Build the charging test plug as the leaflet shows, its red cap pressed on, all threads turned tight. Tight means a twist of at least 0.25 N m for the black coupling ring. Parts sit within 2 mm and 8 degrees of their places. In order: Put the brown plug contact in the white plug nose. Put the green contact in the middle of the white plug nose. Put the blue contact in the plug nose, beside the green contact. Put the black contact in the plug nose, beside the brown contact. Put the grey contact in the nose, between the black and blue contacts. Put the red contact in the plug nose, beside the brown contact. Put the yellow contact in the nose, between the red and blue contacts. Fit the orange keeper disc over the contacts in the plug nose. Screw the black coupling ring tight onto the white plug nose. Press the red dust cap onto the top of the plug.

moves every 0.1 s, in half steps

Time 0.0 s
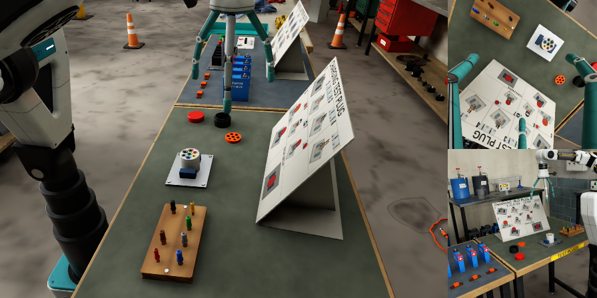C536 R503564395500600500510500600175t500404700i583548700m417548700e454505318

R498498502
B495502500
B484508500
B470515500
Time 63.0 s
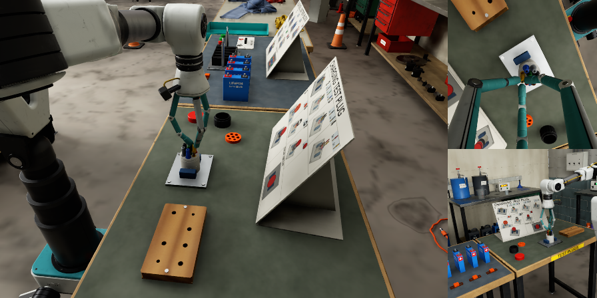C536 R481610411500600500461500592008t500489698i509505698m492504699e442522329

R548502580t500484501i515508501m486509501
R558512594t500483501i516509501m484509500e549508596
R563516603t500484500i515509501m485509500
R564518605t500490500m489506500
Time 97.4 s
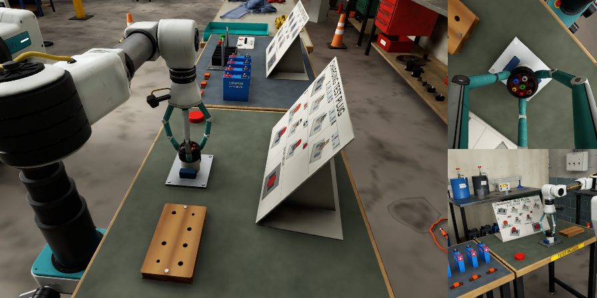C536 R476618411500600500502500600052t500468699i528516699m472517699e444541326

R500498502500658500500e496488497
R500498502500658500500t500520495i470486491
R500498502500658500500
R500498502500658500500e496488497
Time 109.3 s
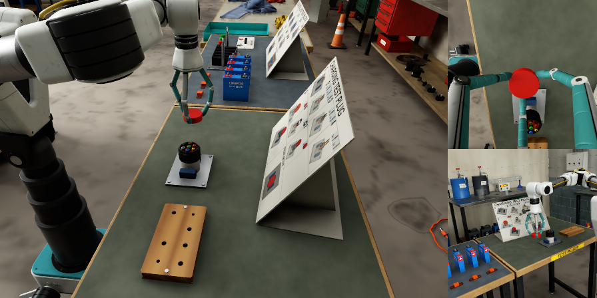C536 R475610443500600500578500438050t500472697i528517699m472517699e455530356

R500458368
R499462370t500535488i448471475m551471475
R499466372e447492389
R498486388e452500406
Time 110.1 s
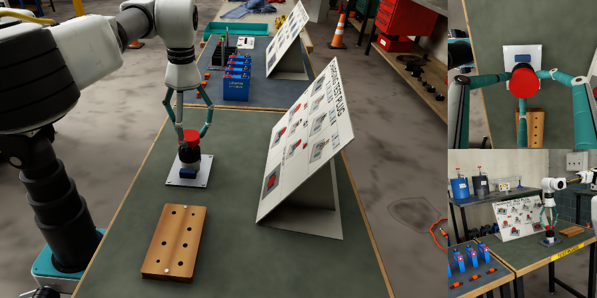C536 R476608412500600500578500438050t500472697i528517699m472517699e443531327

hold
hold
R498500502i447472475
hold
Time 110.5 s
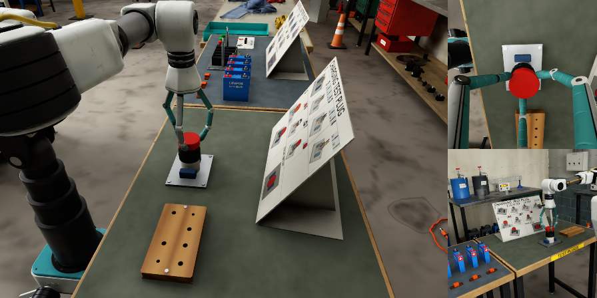C536 R476610411500600500578500438050t500472697i528518699m472517699e443531327

hold
R497500504
R497502504
R497506506
R497510504t500534489i448471474m552472474
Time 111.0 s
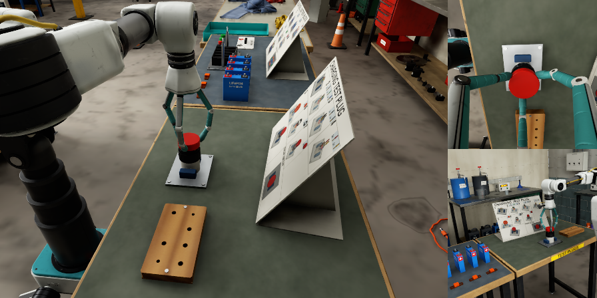C536 R476610412500600500578500438050t500472697i528518699m472517699e443532327

R497512504
R498512502
R498512502
R500512502
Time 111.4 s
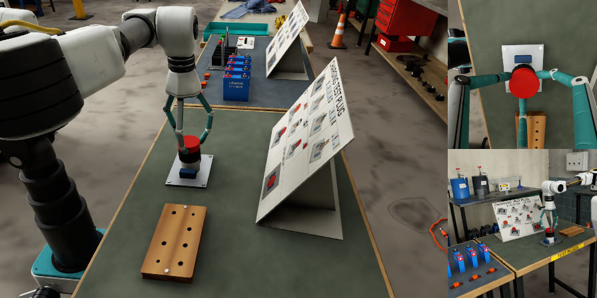C536 R475613412500600500578500438050t500472697i528518699m472517699e443533327

R500512502
hold
hold
Ri448473475m552473475
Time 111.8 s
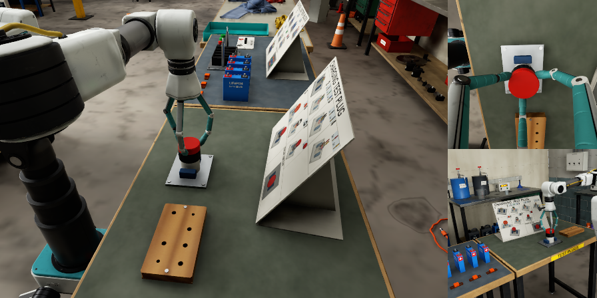C536 R476614412500600500578500438050t500472698i528517699m472517699e444534327

hold
hold
R500498502
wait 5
R498506502
R498512502
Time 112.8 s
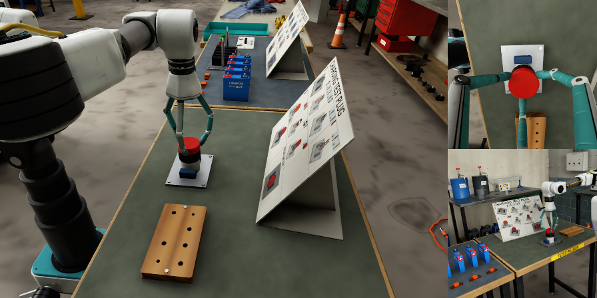C536 R476614412500600500578500438050t500472698i528517699m472517699e443534327

R498518502
R498522502t500534489m552474475
R498524502
R500524502t500538486i451471477m549471477
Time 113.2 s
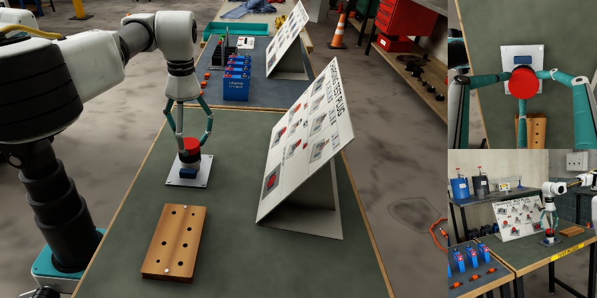C536 R475614412501600500578499438050t500472697i528517698m472517698e444534327

R500526502
hold
hold
R498506502
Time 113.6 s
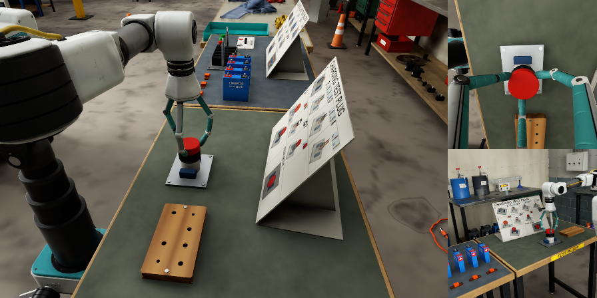C536 R476615412501600500579499438050t500471697i527517698m471516698e444535327

R498492502
R498490502
hold
R498492502
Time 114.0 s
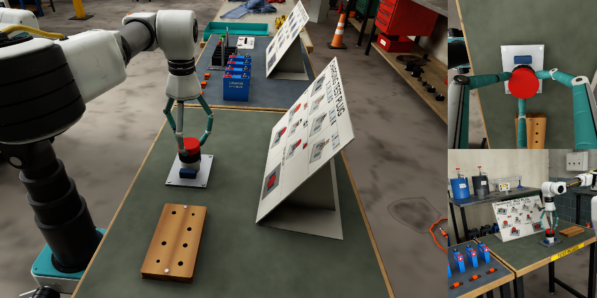C536 R476614412500600500578500438050t500471697i528517698m471516699e444534327

hold
hold
R498494502t500520495i474485492m527485492
R498496502t500501500i500500501m500500501
R498494502t500499500i501500500m499500500
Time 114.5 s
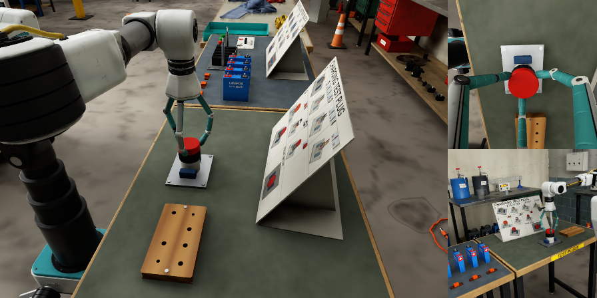C536 R476614412500600500578500438052t500470698i529517699m471517699e443534327

R498490502t500499500i501501500m499500500
R500478502t500499499i501501499m499500499
R498462502t500498499m499501499
R489442504t500490501i506503500m494504500
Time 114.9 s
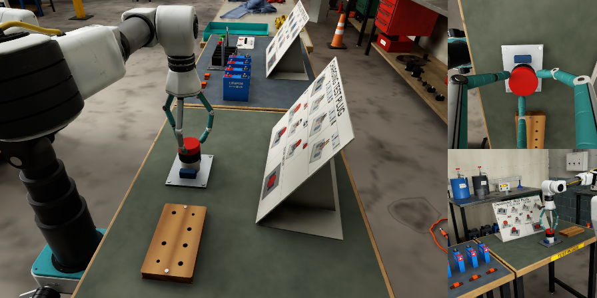C536 R476611412500600500578500438057t500468697i531519699m469517699e443533327

R478426508t500490502
R472414509i505502501
R474412507e484452499
R480428507t500499500m499501500
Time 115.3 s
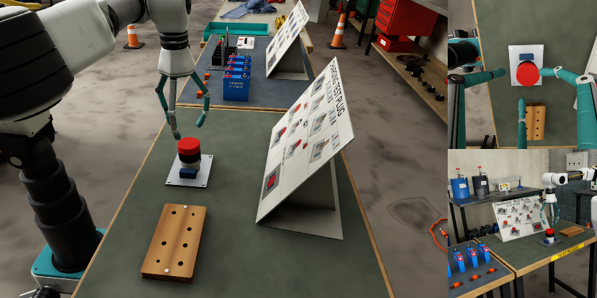C536 R472598412500600500578500438072t500458699i537521700m463521699e441526327

R487450506
R491472504
hold
hold
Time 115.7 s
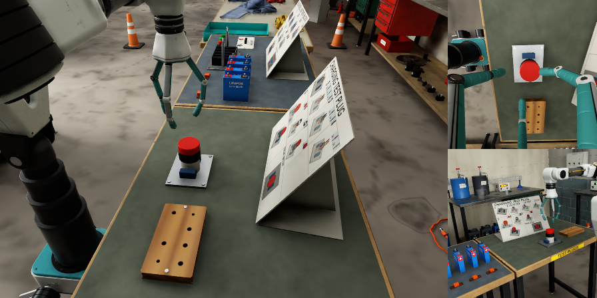C536 R471592413500600500578500438073t500457699i537521700m463522699e440522327

hold
hold
hold
hold
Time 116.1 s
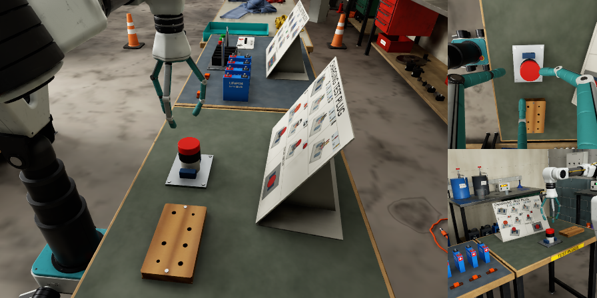C536 R471592413500600500578500438073t500457699i537521700m463522699e440522327

hold
hold
hold
hold
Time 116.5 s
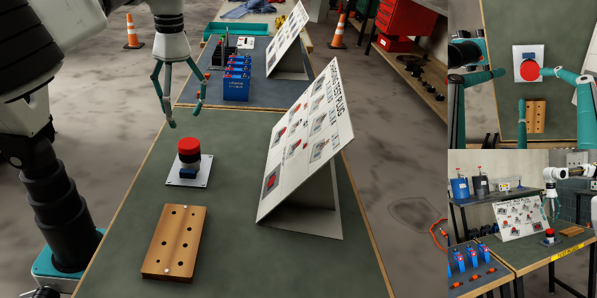C536 R471592413500600500578500438073t500457699i537521700m463522699e440522327

done
